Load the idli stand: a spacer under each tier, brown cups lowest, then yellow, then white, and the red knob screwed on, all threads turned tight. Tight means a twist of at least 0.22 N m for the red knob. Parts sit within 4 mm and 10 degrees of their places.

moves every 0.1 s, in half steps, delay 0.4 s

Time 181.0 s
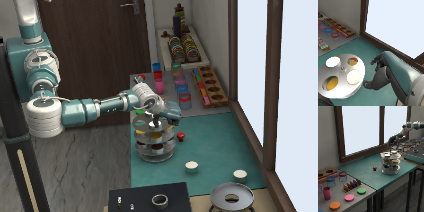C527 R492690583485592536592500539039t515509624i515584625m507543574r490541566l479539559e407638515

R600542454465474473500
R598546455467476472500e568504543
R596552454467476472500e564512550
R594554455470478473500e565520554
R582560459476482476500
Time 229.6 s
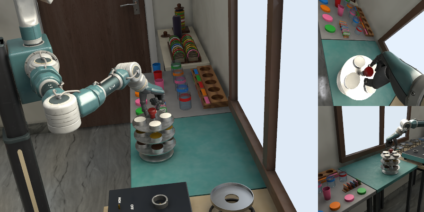C527 R476687605500600499565501576027t515517625i515576625m507543574r490540565l478540558e417638518

R496498505500382500500
R495500503500380500500e585496559
R495500503498380501500
R496498500497382499500
R494500501497382499500t500502500i500498500e569502572
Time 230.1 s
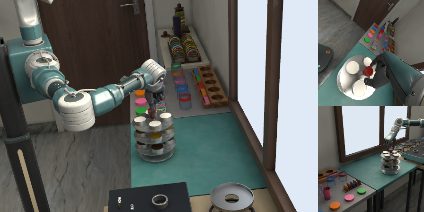C527 R477687605501600499483501599026t515518625i515576625m507543574r490540566l479539560e428640524

R496500500497394499500t500505500i500494500
R496500500497414499500t500505500
R496502500497446499500t500505500i500494500
R496500500497476499500t500505500i500494500
Rt500505500i500494500
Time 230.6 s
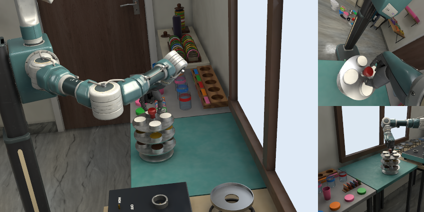C527 R476687605500600501407500538026t515518625i515575625m507543574r490540566l478539560e448640540

Rt500503499i501497499
R498500501500500500500t501507498i502493498m500500498r500500498l501501498
Rt501512497i502489497m500500497r500500497l501500497
R498498501m500500497l501500497
R498498501500508500500t501512497i501488497m500500497r500500497l501500497
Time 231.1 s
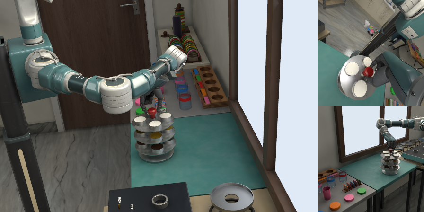C527 R476687605500600500400500497017t515524625i514568626m507543574r490540566l478539560e453640547

R496498502500530500500m500500497r500500497
R496496500500558500500m500500497r500500497l500500498e476496467
R498496501502588499500m500500497r500500497l500500498
R498496501502598499500
R498496501502582499500m500500497r500501497l500501498
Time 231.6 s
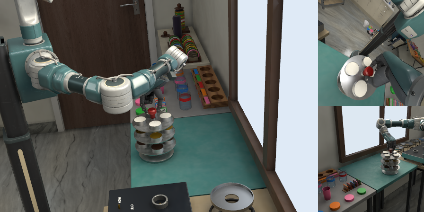C527 R476687605500600500400500500015t515525624i515568625m507543570r490540563l479539556e453640547

R498496501500556500500
R498496501500542500500t503511498m500500497r500501498l500501498
R498496501500540500500
R498496501501540497500
R498496501501548497500m500501499r500501499l500501499
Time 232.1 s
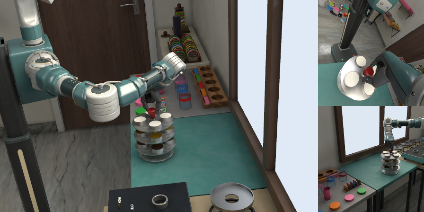C527 R476687605500600500422500562015t514525624i515568625m507543566r490540558l479540553e444640536

R498496501500576500500
R497498499500602500500
R497498499502614499500m500501500r499502499
R497498499502612499500
R498498501502604499500
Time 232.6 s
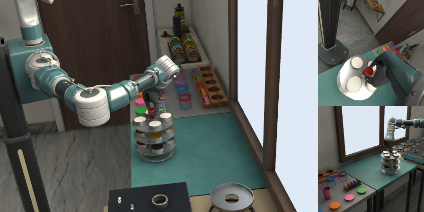C527 R476687605500600500451500587016t515525624i515568625m507544563r490541557l478541551e437640530

R498498501500596500500
R496498502500592500500
R496498502500592500500
R496498502500592500500
R496498502500596500500
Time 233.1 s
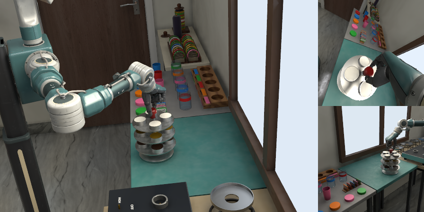C527 R476687605500600500540500592016t515525624i515568625m507545563r490543556l478542551e419638519

R496498502500602500500e557504527
R498498501499608498500
R498498501497614499500
R496498502497606499500t501505499i501495499e603502572
R498498501498588501500t500501500i500501500
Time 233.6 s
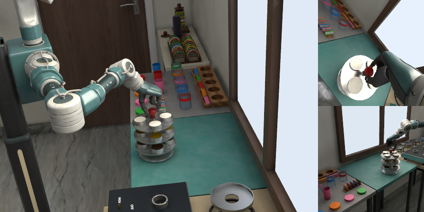C527 R476687605500600500593500536016t515525624i515568625m507545563r490543556l478542551e419638519

R497496499498558501500t501499500i500501500
R496498500498530501500t501499500i500502500
R496498500498494501500t501499500i500502500
R498500501498460501500t501497500i500504500
R498500501498428501500t501495500i500506500m500499505r500499502l500499501
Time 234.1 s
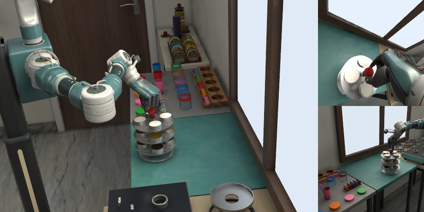C527 R476687605501600501589500454018t514523625i515568625m507545563r490543556l478542551e441639533

R498500501498402501500m500498507r500498506l501498505
R496500502500390500500t500498500m500498508r500499504l500499504
R496500502500390500500m499500506r501497504l500499503
R499498503502396499500r500498504l501498503
R499498503502400499500m500501502
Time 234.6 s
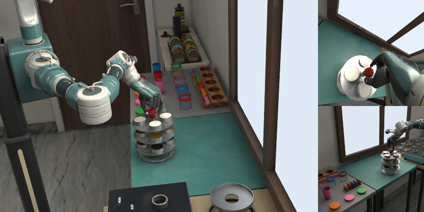C527 R476687605500600500598500478025t515519625i515574625m507544566r490542557l478541551e438639531

R499498503502406499500r500500502l501499502
R499498503502408499500m500500501r500501502l500500501
R499498503502408499500l500501501
R499498503500406500500
R497500504500400500500l500501501
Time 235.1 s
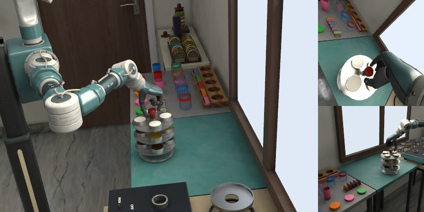C527 R476687605500600499578501563027t515518625i515576625m506544573r490539564l479538557e418638519

R497498504500392500500r500500501l500500501
R496498502500384500500
R495498503500380500500e584502553
R495500503500380500500
R495498503497380499500
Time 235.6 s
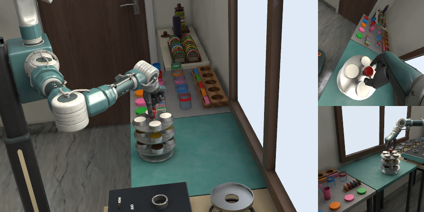C527 R477687605500600499507501600027t515518625i515576625m506544574r490540566l478539559e422638520

R495500503497380499500
R496500502497384499500t500503500i500497500e569496572
R496500500498402501500t500505500i500495500
R496498500497424499500t500505500i500495500
R495500498497456499500t500505500i500495500
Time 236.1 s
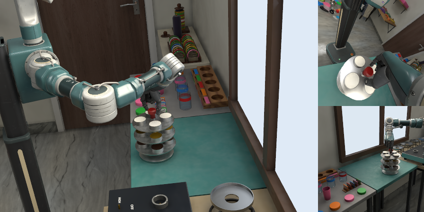C527 R476687606501600500419500559027t515518625i515576625m506544574r490540566l478539559e442640534

R496500500497480499500t500505500i500494500
Rt500501500i500494500
Rt500499500i500494500
Rt500505499i500496499r500500499
Rt501511498i501492498m500500498r500500498l501501498
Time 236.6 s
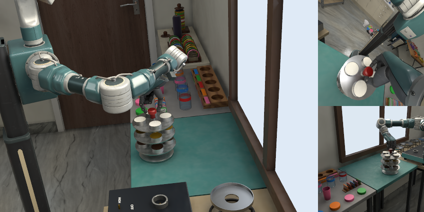C527 R476687606500600500400500497019t515523625i515570626m506543574r490540566l478539559e453640546

Rt502515497i502489497m500500497r500500497
R498500501500514500500m500500497r500500497l501501497
R499500503500538500500t501514497i501487497m500500497r500500497
R500500500500568500500t501513497m500500497r500500497l500500498
R500500500502596499500m500500497r500500497l500500498e451498442
R500500500502612499500
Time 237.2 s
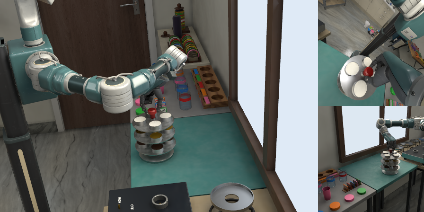C527 R476687605500600500400500496016t515525625i515568626m506544572r490540564l479540558e453640547

R501500502502618499500m500500497r500501497l500501498
R499500503500620500500
R500500500502620499500m500500497r500501497l500501498
R498500501502602499500
R498500501502572499500i502487496m500501498r500501498l500501498
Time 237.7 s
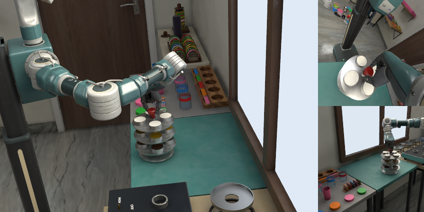C527 R476687605500600500422500563015t515525624i514568626m506544568r490540560l479540554e445640537

R499500503500548500500
R499500503500538500500
R498498501500536500500m500501499r499502499
R498498501502536499500
R498500501502542499500
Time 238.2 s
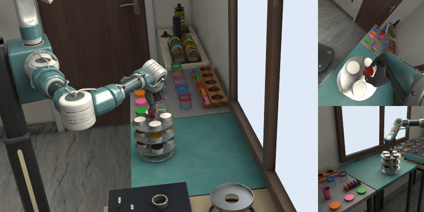C527 R476687605500600500493500600016t515525624i515568626m506544564r490541556l478542551e427639523

R498500501499560498500
R498500501498580501500
R498500501500590500500
R498500501500592500500
R498500501500592500500
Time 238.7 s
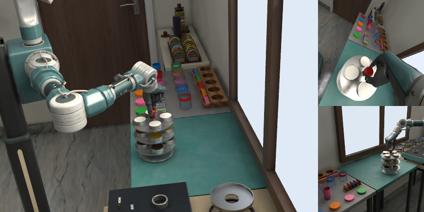C527 R477687605500600500528500596017t515525624i515567625m506545563r490543556l478542551e421638520

R498500501500596500500
R498500501500602500500
R498500501499608498500
R498500501499614498500t501512497i502488497
R498500501499606498500t501506499i501494499e600494570
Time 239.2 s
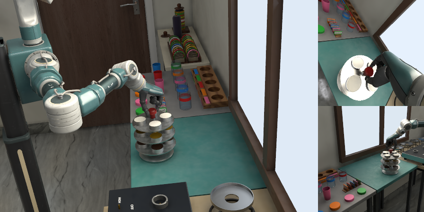C527 R476687605499600500586501551017t514525624i515568625m506546563r490543556l478542551e418638518

R498500501500588500500t501500500i500501500
R498498501498558501500t501499500
R496500502498528501500t502499500i500502500
R498500501498494501500t501499500i500502500
R498500501498460501500t501498500i500504500
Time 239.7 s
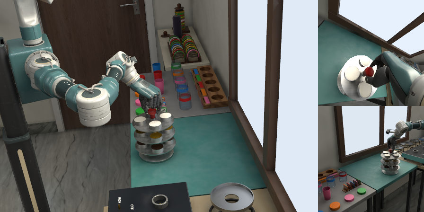C527 R476687605501600501593500464018t513524624i515567625m506546563r490543556l478542551e438641530

R498500501498428501500t501495500i500506500m500499505r500499502l500499501
R496498502500402500500m500499506r500498506l501498505
R496498502500390500500t501498500m500500506r500498504l500498504
R498498501502390499500m500500506r500499507l501499506
R499498503502396499500m500499505r500499505l501499504
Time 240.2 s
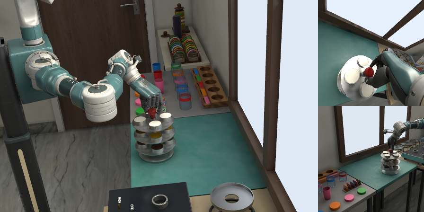C527 R477688605500600500593500463023t514521625i515572625m506545563r490543556l478542551e442640534

R499498503502402499500m500499504r500499505l501499504
R499498503502406499500r500500502l500500502
R499498503503408501500r500500501l500500501
R499498503503408501500
R499498503502406499500
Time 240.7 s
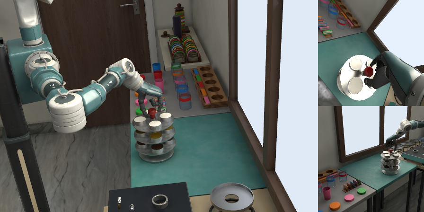C527 R476687605500600499587501549027t515518625i515576625m506544573r490540564l479539558e421639520

R499500503502398499500
R497498504500390500500e564502532
R496498505500384500500
R496498505499382498500e582500554
R495500503500380500500
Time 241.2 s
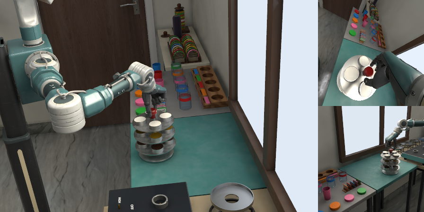C527 R477687605500600500526500597027t515518625i515576625m506544574r490540566l478539560e420639519

R496498502500380500500e581502568
R494500501500380500500
R496500500497384499500t500503500i500497500
R496500500497402499500t500505500i500495500e551496559
R496500502497424499500t500505500
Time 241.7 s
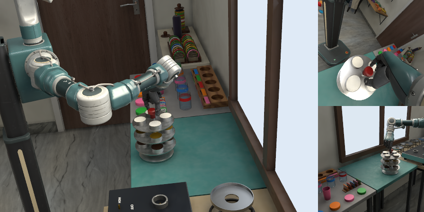C527 R477687606500600500433500574027t515518625i515576625m506544574r490540566l478539560e438639531

R497498499497456499500t500505500i500495500
R496498500499482498500t500505500i500495500
R497500499499496498500t500505500i500495500
Rt500501500i500498500
Rt501505499i501495499r500500499l501500499
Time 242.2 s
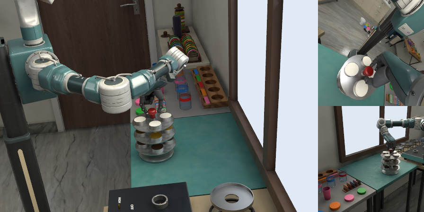C527 R476688606500600501400500500020t515522625i515571625m506544574r490540566l478539560e452639546

Rt501509498i501490498m500500497r500500497l501500497
Rt501512497i502488497
R496500500500514500500t501511497m500500497r500500497l501500497
R496500500500538500500t501512497i502487497m500500497r500500497l501501497
R496500500500568500500m500500497
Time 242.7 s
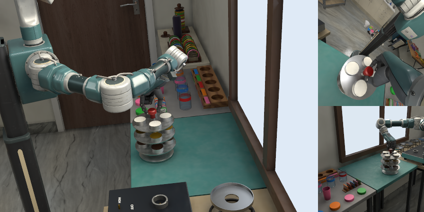C527 R476688606500600500400500496017t515525625i515570626m506544574r490540565l479539559e453639547

R497498499500596500500t503513497m500500497r500500497l500500498
R497498499500612500500m500500497r500501497l500500498e436498430
R497498499502620499500
R497498499502620499500t504513497m500500497r500501498l500501498
R497498499502620499500
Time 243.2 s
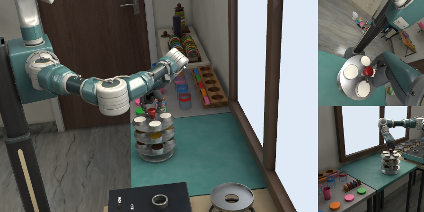C527 R476688606500600500404500528016t513525624i516568625m507544568r490540561l479540555e450640543

R497500499500620500500
R497500499500618500500t505513497m500501498r500501499l500501499
R496498500502612499500
R496498502502602499500
R496500502502596499500r499501499
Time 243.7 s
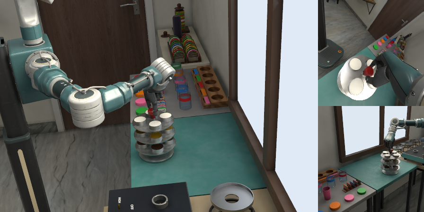C527 R476688605500600499472501596015t513525624i515568625m507544564r490541557l479540552e433639527

R496500502500592500500
R495500503499592498500
R495500503499594498500
R495500503499598498500
R497500504500604500500
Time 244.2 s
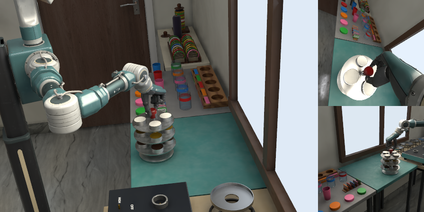C527 R477688605499600500558500581016t515526624i515569625m507545563r490542556l478541551e417638518

R497500504500610500500e593504553
R497498504497614499500t503510498i501490498
R497498504497600499500t501504499i500496499e597498573
R497498504497580499500t499500500i500501500
R498498501499548498500t501499500
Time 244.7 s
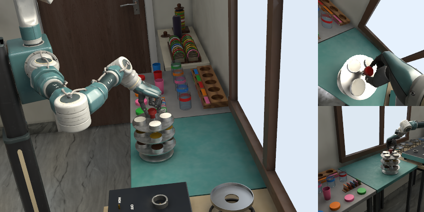C527 R476688605499600501599501512016t515526624i515568625m507545563r489543556l478541551e424639521

Rt501499500i500502500
R498498501498484501500t502499500i500503500
R496498502498452501500t502496500i500505500m500500501r500500501l500500501
R498500501500418500500t502495500i500505500m500499505r500499502l500500503
R498500501500396500500m500498507r500498506l500499503
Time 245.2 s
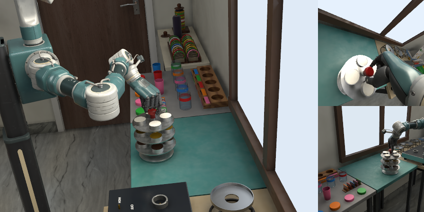C527 R476688605500600501585500448019t513523624i515570625m507545563r489543556l478541551e444640536

R498498501502388499500t500498500m500498508r500499504l501498505
R497496504502392499500m500500506l501499503
R499498503502398499500m500501504r500500502l500500503
R500498504502402499500l500500502
R499498503504406498500r500500502
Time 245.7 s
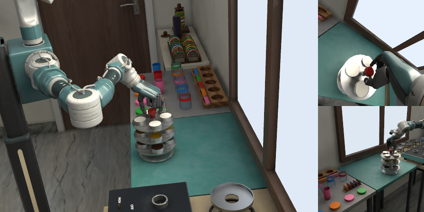C527 R476688605499600499600501503026t515518624i515576625m507543569r490541560l478541554e432639526

R499496503504408498500r500500502l501500501
R498498501502410499500r500500502l501500501
R499500503500404500500
R497500504500396500500r500500501
R497498504500388500500r500499501l500499501
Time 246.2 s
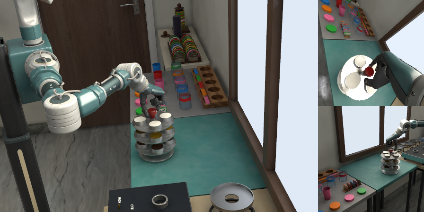C527 R476688605500600499564501577027t515518624i515576625m507544574r490541563l478540558e417638518

R496498505500384500500
R496498505500382500500
R495500503500380500500
R494500501500380500500e581484568
R494500501499380498500
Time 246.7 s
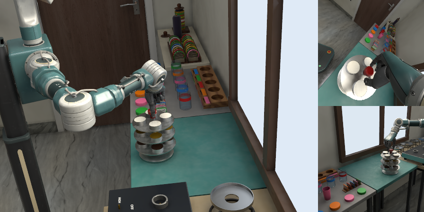C527 R476688605500600499482501598027t515518624i515576625m507544574r490540566l479539559e427640523

R496496500497388499500t500505500i500495500
R494500501497406499500
R498500501497434499500t500505500i500495500
R497500499497464499500t500504500i500495500
Rt500504500i500495500
